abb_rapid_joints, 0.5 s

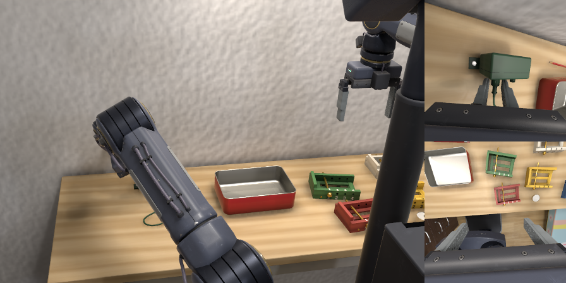R joints -11 9 12 82 -20 96 22, 404 -188 322, 0 0 -100, 0 -100 0, 110. L joints 19 49 4 63 6 58 -19, 628 297 44, 21 -42 -88, -1 -91 42, 23. Torso joints 424. Base. Camera -542 376 798, 86 -19 -47, -20 -98 3
T_ROB_R: MoveAbsJ [-10.8,9.4,12.3,82.3,-20.4,96.2,22.2], vmax, fine, tool0;
T_ROB_R: g_MoveTo 110.0;
T_ROB_L: MoveAbsJ [19.2,48.6,4.1,63.1,6.2,58.2,-19.5], vmax, fine, tool0;
T_ROB_L: g_MoveTo 22.9;
Set_torso [424.2];
Set_base [0.0,0.0,0.0];

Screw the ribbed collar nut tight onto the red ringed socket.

T_ROB_R: MoveAbsJ [-10.8,9.4,12.3,82.3,-20.5,96.2,22.3], vmax, fine, tool0;
T_ROB_L: MoveAbsJ [21.1,49.3,5.6,62.3,8.1,59.6,-20.8], vmax, fine, tool0;
T_ROB_L: g_MoveTo 10.1;
